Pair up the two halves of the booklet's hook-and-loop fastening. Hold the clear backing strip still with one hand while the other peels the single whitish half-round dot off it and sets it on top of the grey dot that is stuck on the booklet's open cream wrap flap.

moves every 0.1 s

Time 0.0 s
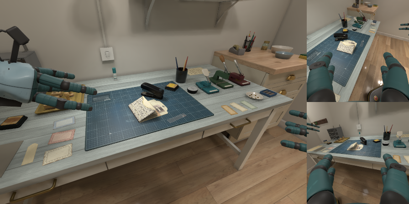C533 R591564316429518568571515569112t519434631i519566631m481566631r481434631e606606229 L455540322561550561572497430112t519566631i519434631m481434631r481566631e388580275

R500499499 L500499499
hold
hold
R500500499 L500500499
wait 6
Le502502505
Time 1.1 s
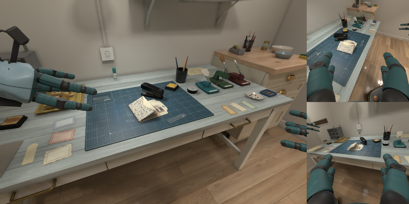C533 R591564316429518568571515569112t519434631i519566631m481566631r481434631e606606229 L455540322561550561572497430112t519566631i519434631m481434631r481566631e388580275

Le506505512
Le510508519
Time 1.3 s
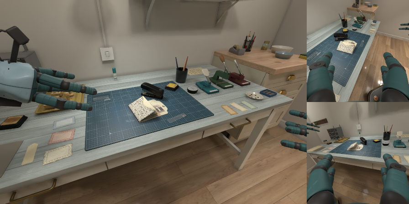C533 R591563316429518568571515569112t519434631i519566631m481566631r481434631e606606229 L455540322561550561572497430112t519566631i519434631m481434631r481566631e388580276

Le514509525
Le516509527
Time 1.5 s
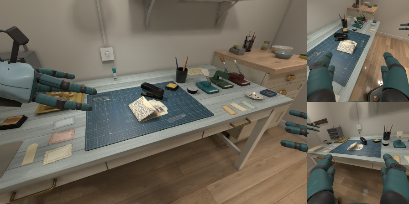C533 R591564316429518568571515569112t519434631i519566631m481566631r481434631e606606229 L455540322561550561572497430112t519566631i519434631m481434631r481566631e390582279

Le518510529
Le520508529
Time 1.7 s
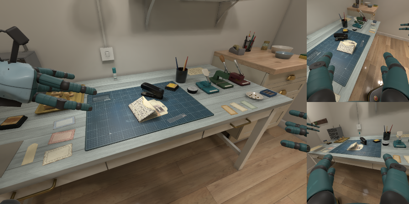C533 R591564316429518568571515569112t519434631i519566631m481566631r481434631e606606229 L455540322561550561572497430112t519566631i519434631m481434631r481566631e392583283

Le522508530
Lt500499500i500501500m500501500r500499500e525507532
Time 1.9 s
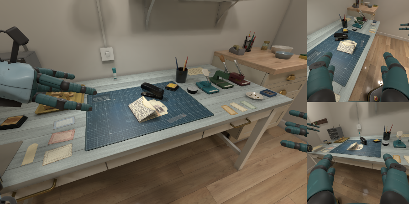C533 R591564316429518568571515569112t519434631i519566631m481566631r481434631e606606229 L455540322561550561572497430112t519566631i519434631m481434631r481566631e396585288

R495501500 L505502502500500501500t500488500i500512500m500512500r500488500e524506529
R488504502 L513507508499501502500t500488500i500512500m500512500r500488500e518505520
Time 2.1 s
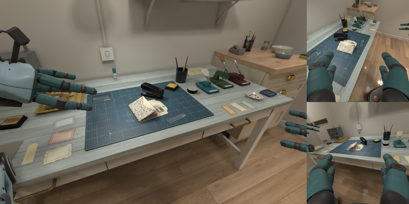C533 R591564317429518568571515569112t519434631i519566631m481566631r481434631e606606229 L455541322561550561572498430103t519559632i519440632m481440632r481560632e399586293

R477509504500500499500 L526514517497502504500t500489500i500511500m500511500r500489500e509500510
R466513507499500498500 L538521526495503507500t500489500i500511500m500511500r500489500e499494503
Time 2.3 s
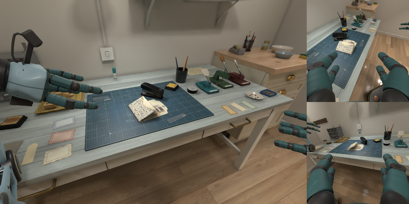C533 R587565317430519569571515569112t519434631i519566631m481566631r481434631e605607229 L459543325561552560571498430090t519553631i519446631m481446631r481554631e401586295

R457516509 L548526533494503508500t500489497i500511499m500511499r500489499
R453518511499500498500 L553528537494504509500t500489491i500511494m500511494r500489494
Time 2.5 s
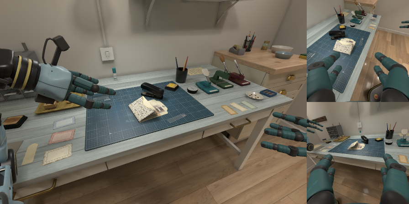C533 R581568319430520569571514569112t519434631i519566631m481566631r481434631e603609228 L467547331559558557570499428074t519544630i519454631m481454631r481546631e401584295

R452517511499500498500 L555528537494504508500t500485484i500512488m500512488r500488488
R453517511499500498500 L552528537494504508500t500485484i500516483m500516483r500484483e492456507
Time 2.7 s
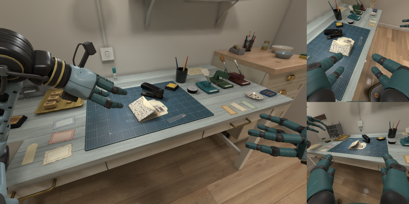C533 R573571321430521568572514568112t519434631i519566631m481566631r481434631e601611228 L475551337557563553568499427057t519534619i519461624m481461624r481539624e398578295

R453515512499500498500 L550528537494503507500t500488488i500514485m500514485r500486485e513471523
R453515513499499498500 L550528539494503507500t500491493i500510489m500510489r500490489
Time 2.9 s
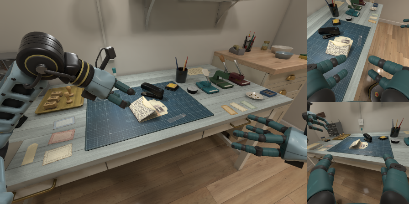C533 R566573323431522568572514568112t519434631i519566631m481566631r481434631e599612229 L482556343555567549567499426040t519527612i519471614m481471614r481529614e398571297

R452515515499499498500 L554527540494503507500t500492496i500508493m500508493r500492493
R452515515499499498500e482507513 L558528539495504509500t500492498i500508496m500508496r500492496
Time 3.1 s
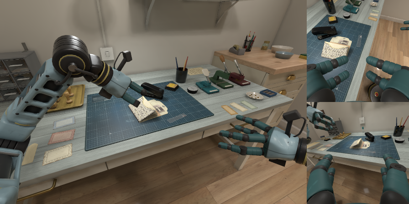C533 R559576325430524568571513569112t519434631i519566631m481566631r481434631e597613230 L490560349553571545566499425030t519522610i519475610m481475610r481525610e405572305

R451515516499500498500 L559528538495504509500i500508498m500508498r500492498
R451514516499500498500 L559528537495504509500t500495498i500504497m500504497r500496497
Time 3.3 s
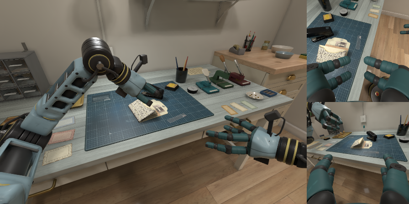C533 R551578328431525568572513569112t519434631i519566631m481566631r481434631e594614232 L499565355551575542564500423022t519518609i519480609m481480609r481520609e415573311

R451513518499500498500 L558528538495504509500t500499500i500503500m500503500r500497500
R451513519499500498500 L557529538495504509500
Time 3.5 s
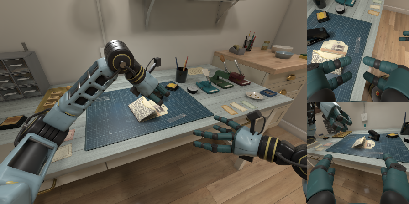C533 R543580330431526567572513569112t519434631i519566631m481566631r481434631e591615234 L508569361548579538562500422020t519517608i519481609m481481609r481519609e424574316

R452513521499500497500e478501521 L557530538494504509500
R453513522e476500522 L556531538494503509500
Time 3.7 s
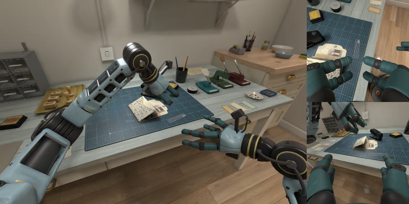C533 R538582333431527567572512569112t519434631i519566631m481566631r481434631e588615237 L514573366545582535561500421020t519517609i519482609m481482609r481518609e434573320

R454512523499500497500e475499523 L556533538494503509500
R455512525e475496524 L555535538495503508500
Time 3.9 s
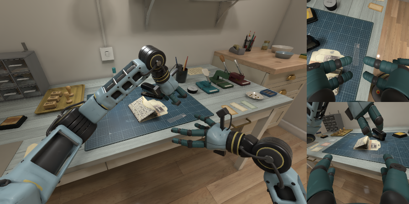C533 R529585337432529567572512569112t519434631i519566631m481566631r481434631e584615241 L524579374540587529559500419019t519517609i519482609m481482609r481518609e444571322

R456512527499500498500e475494525 L553538536495503508500
R458512530499500498500e474491526 L549541533495503508500
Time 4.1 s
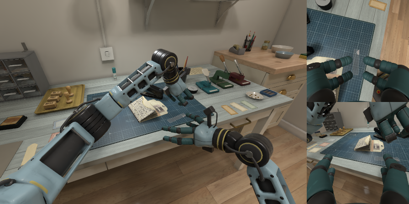C533 R523586340432529567572511569112t519434631i519566631m481566631r481434631e580614244 L531583378538589526558499418019t519517609i519482609m481482609r481518609e455568322

R460512533499500497500e474489527 L540541526496503508500
R464511537499501497500 L528536518497502506500
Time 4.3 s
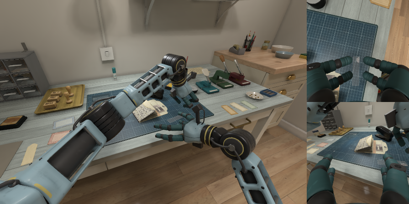C533 R515589347432531566572511569112t519434631i519566631m481566631r481434631e576613248 L539591384533592522556499417019t519517609i519482609m481482609r481518609e466564320

R469510539499501497500 L516527510499501504500
R477508539 L508516504
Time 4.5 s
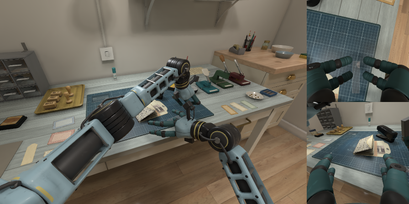C533 R510590353432532566572510569112t519434631i519566631m481566631r481434631e572610253 L541595386531593521555500417019t519517609i519482609m481482609r481518609e473562318

R484506535499501498500
R491505529
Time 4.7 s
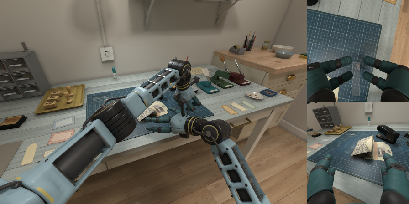C533 R508591358433533566572510568112t519434631i519566631m481566631r481434631e569607257 L542597386531593521555500417019t519517609i519482609m481482609r481518609e475562318

R496503520 L500501499
hold
